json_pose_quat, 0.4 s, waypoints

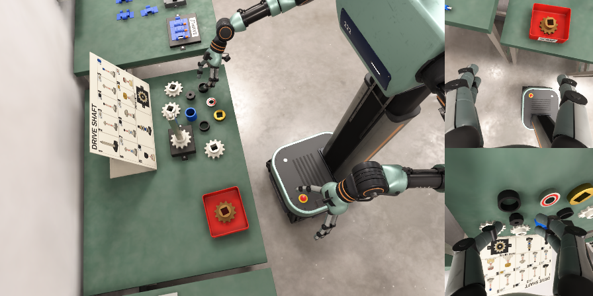R 474 -397 69, 55 25 -80, -23 96 14, 54, tips 0 -36 146, 12 35 147, -12 35 147. L 330 279 203, 50 0 -87, 0 -100 0, 126, tips 0 75 145, 12 -74 147, -12 -74 147. Base. Camera 578 391 1155, -7 -39 -92, -94 32 -7
{"right": {"position": [0.474, -0.397, 0.069], "rotation": [0.303, -0.088, 0.943, 0.102], "gripper": 0.054, "thumb": [0.000, -0.036, 0.146], "index": [0.012, 0.035, 0.147], "middle": [-0.012, 0.035, 0.147]}, "left": {"position": [0.330, 0.279, 0.203], "rotation": [0.000, 0.966, -0.001, 0.259], "gripper": 0.126, "thumb": [0.000, 0.075, 0.145], "index": [0.012, -0.074, 0.147], "middle": [-0.012, -0.074, 0.147]}, "base": [0.000, 0.000, 0.000]}

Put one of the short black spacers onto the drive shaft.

{"right": {"position": [0.463, -0.415, 0.067], "rotation": [0.303, -0.086, 0.944, 0.101], "index": [0.012, 0.036, 0.147]}, "base": [0.000, 0.000, -0.001]}
